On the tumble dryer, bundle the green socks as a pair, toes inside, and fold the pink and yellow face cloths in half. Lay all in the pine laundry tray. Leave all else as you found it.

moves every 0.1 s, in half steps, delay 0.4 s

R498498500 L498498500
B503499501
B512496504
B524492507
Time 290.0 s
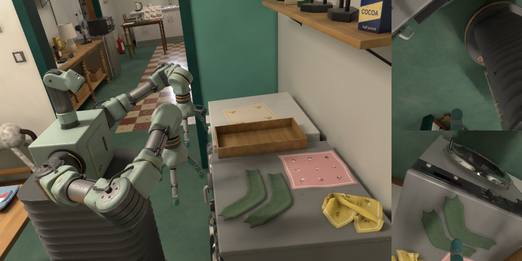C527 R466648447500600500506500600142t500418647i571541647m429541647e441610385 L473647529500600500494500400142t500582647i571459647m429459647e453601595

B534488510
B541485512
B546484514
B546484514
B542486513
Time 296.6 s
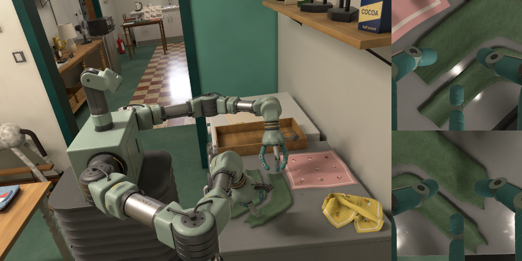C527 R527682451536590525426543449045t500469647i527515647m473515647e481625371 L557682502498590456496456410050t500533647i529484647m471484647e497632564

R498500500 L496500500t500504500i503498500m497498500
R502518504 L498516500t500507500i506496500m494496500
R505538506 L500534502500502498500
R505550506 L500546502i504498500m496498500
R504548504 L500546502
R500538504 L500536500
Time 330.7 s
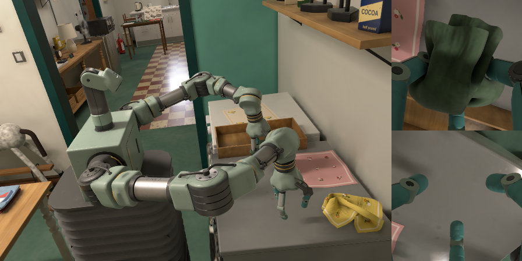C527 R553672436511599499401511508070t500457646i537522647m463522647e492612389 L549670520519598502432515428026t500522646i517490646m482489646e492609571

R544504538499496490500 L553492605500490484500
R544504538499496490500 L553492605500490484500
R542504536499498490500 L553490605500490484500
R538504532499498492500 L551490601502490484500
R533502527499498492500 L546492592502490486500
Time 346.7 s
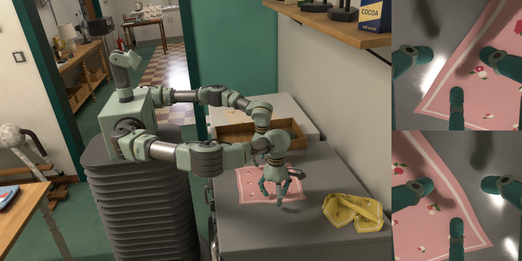C527 R550694473500600500412500453057t500464647i532519646m469518646e491620436 L550694532500600500585500448055t500535647i531482647m469482647e507632589

R499500506t500505500i496498500m504498500 L498502500t500495500i495503500m504503500
R499500506t500505500i496498500m504498500 L500502500t500495500i495503500m504503500
R498500504t500505500i496498500m504498500 L498502498t500495500i495503500m504502500
R496500504t500505500i496497500m503498500 L498502498t500495500i495503500m504502500
R496500504t500504500i496497500m503498500 L498502498t500495500i495503500m504502500
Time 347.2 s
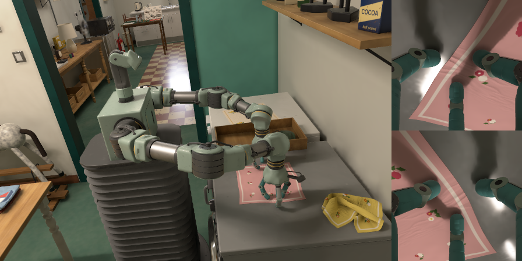C527 R550697474500600500412500452044t500471646i527516646m473516646e491622437 L550696531501600500585499447041t500528647i525486647m475485646e507634588

R496500504t500504500i496497500m503498500 L498502498t500495500i495503500m503502500
R498500504t500504500i496498500m503498500 L496502498t500495500i495503500m503502501
R498500504t500504500i496498500m503498500 L496502498t500495500i495503500m503502501
R496500504t500504500i496498500m503498500 L496502498t500495500i495503500m503502500
R496500504t500504500i496498500m503498500 L496502498t500495500i495503500m504503500
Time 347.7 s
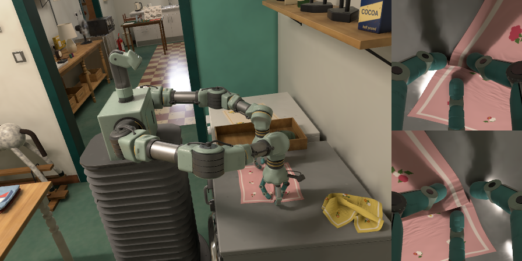C527 R550697475500600500412500452030t500479646i521512646m479513646e492622438 L550697530501600499585499447025t500520647i517490647m482489646e507634587

R497500506t500504500i496498500m503498500 L496502498t500495500i495503500m504503500
Rt500504500i496498500m503498500 L496502496t500495500i495503500
R496500504t500504500i496497500m503498500 Lt500495500i495503500m504503500
R496500504t500504501i496497500m503498501 L496502498t500494500i495504499m504503500
Rt500504501i496497500m503498501 L496504498t500494499i494504499m505503500
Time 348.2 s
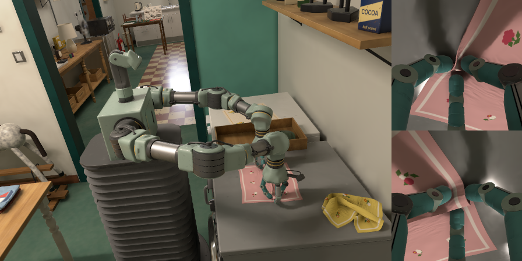C527 R550697475500600500412500452019t500485646i516509647m483510646e492622438 L550696530501600499585499447012t500513647i511493647m487492646e507634587

R498500504t500504500i495497500m503498500 L496504498t500498499i497502499m506504499
Rt500505500i495497500m504497500 Lt500496498i496503498m503502498
Rt500506500i495497500m505496500 Lt500485493i483510489m516510490
Rt500501499i494496499 Lt500475485i471517477m527516479
R496500500i493495499m501498499 L498502500t500469478i464521466m535520468
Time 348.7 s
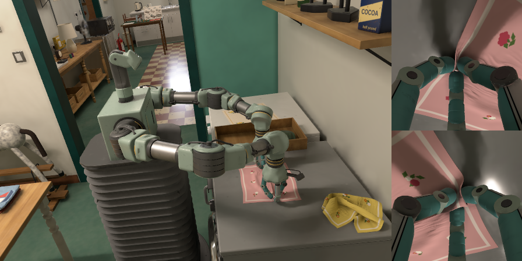C527 R550696476500600500412500452008t500491647i510506647m487508647e492622438 L550696529501600500585499447005t500509648i509494649m489493648e507634586

R496492502t500509496i491494495m509494495 L496492502
R498478502t500521489i478488483m521487485 L496478502
R498466504t500530481i468482470m532481474 L496466502t500471479m534520469
R496458504t500532478i465479465m534478469 L496460500
R494462503i466478466 L496464500
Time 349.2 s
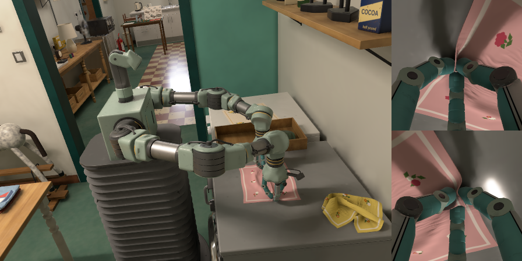C527 R550696476500600500412500452005t500490648i508504649m489507648e492622439 L550696528501600499585499447003t500508647i507494648m490494647e507634585

R496470502 L496470500
R498480502 L496482502
L498490502
L498496502
hold
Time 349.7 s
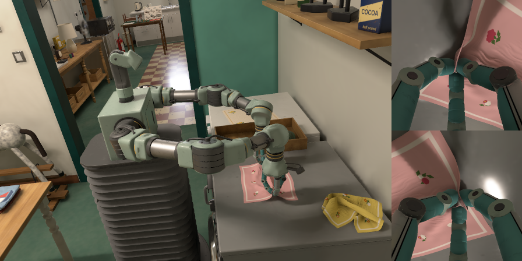C527 R550690477500600500412500452002t500494647i506506648m491508647e492618438 L550690528501600499585499447002t500507647i507494647m491494647e507630585

hold
hold
R492468505500506500500 L501468506500504500500
R487440511500510500500 L505440510500508502500
R476416523502514498500 L512414517502512502500
R467416532502516498500 L514414523502516502500
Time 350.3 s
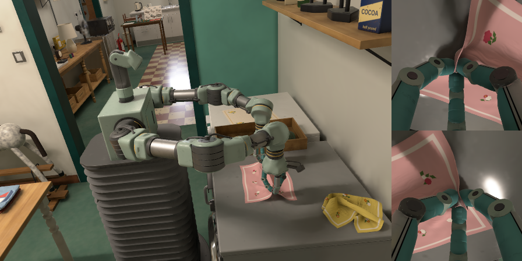C527 R550688477500600500412500452002t500494647i506506648m491508647e492617439 L550688528501600500585499447002t500507647i507494647m491494647e507628585

R466430536500524500500 L514428523502526500500
R468448538500534500500 L514448523502534498500
R466464544500540502500 L517464524504540498500
R463472548500542500500 L521472528504542498500
R460476555500542500500 L521476528504542500500
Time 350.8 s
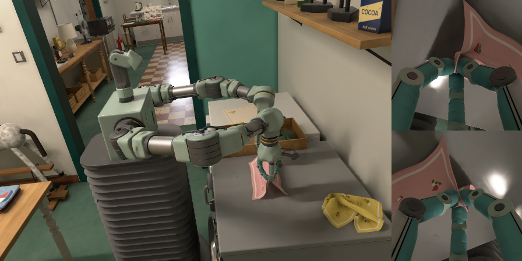C527 R546674481501600501408501460002t500494647i506506648m491509647e490611437 L553674531500600501580501440002t500507647i507494647m491494647e507619584

R458476557500542500500 L521478528504542500500i466522468
R456480561500542500500 L519482528504542498500
R457484565500544502500 L519484526504544498500
R461490567500544502500 L517488524504544496500
R465492566500544502500i467479467 L514492521504542496500
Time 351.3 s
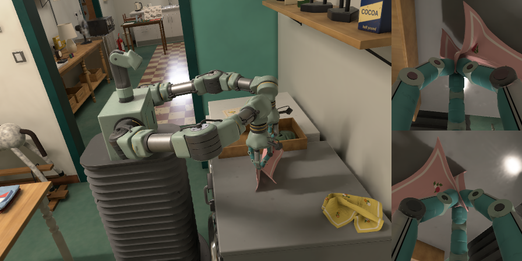C527 R539668490501600500401501487002t500494647i506506648m491509647e490606439 L557667535501600503560501420002t500507647i506494647m491495647e506613583

R465496566500542500500m532479471 L512496519504542496500
R467498568500542500500 L512498515502542498500
R467500568500542500500 L509500513502542498500
R469500570500542500500 L509500513502542496500e504514502
R471500567500542500500 L507502513502542496500
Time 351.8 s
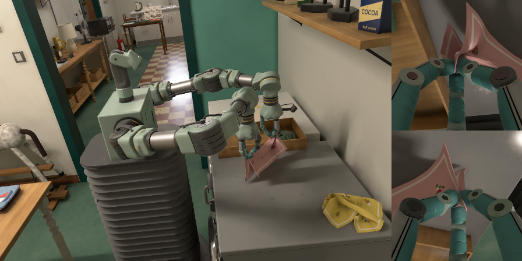C527 R529665505500600500403500524001t500494647i505505647m491507646e493606444 L563665541505600505527504404002t500507647i506494647m491495647e505610583

R473502567500544500500 L505504513502542498500
R474504573500544500500i467479468 L503506512502542498500
R474506579500544500500 L501506510502542498500
R477510583500542500500 L499508510500542498500
R479512583502542500500 L497510512500542498500
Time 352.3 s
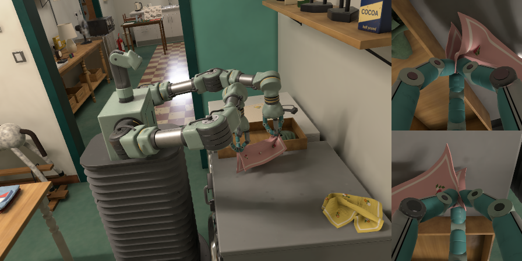C527 R523665520500600500416501555000t500494648i505505647m491507646e498607453 L566665543509600504494505400001t500507647i506494647m491495647e505611585

R482512578502542500500 L498514516500542498500
R486514576500540500500 L496516521500540498500
R490520575498530500500 L495520533498530500500
R492526579496516500500 L497524545496516502500
R495532581494506501500 L499532562494506505500
